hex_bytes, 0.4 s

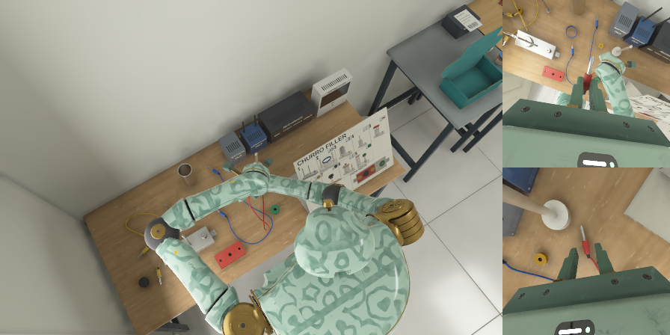R -34 1585 578, 8 96 28, 97 0 -26, 32. L -84 1259 444, -20 96 22, 75 0 66, 12. Base. Camera 1624, -5 92 38, 100 5 0

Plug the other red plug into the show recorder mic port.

7B77F186A8077FD7E7B63800800800800800800FFF800800800
